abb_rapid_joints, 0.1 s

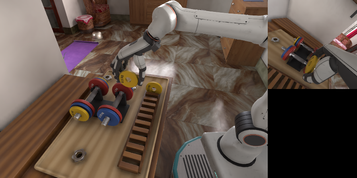R joints 23 -7 94 -14 67 -24, 565 -173 187, 0 2 -100, 95 -31 -1, 85, tips 31 25 179, 33 126 179, 6 139 178, -18 116 173, -38 124 156. Torso joints 221. Base. Camera 544 379 596, 2 -76 -65, -100 1 -4
MoveAbsJ [22.8,-7.1,94.0,-13.9,66.5,-23.7], vmax, fine, tool0;
g_MoveTo 85.4;
Set_thumb [31.2,25.4,179.2];
Set_index [32.7,125.6,179.4];
Set_middle [5.9,138.6,177.9];
Set_ring [-17.7,115.8,172.8];
Set_little [-37.9,124.2,155.7];
Set_torso [221.3];
Set_base [0.0,0.0,0.0];

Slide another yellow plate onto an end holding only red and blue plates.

MoveAbsJ [28.6,-2.8,88.7,-10.7,67.9,-30.7], vmax, fine, tool0;
g_MoveTo 70.4;
Set_thumb [32.3,44.3,176.7];
Set_index [31.1,108.5,179.7];
Set_middle [5.9,138.4,177.9];
Set_ring [-17.8,116.1,172.6];
Set_little [-39.0,129.2,153.9];
Set_base [0.0,-0.1,0.0];
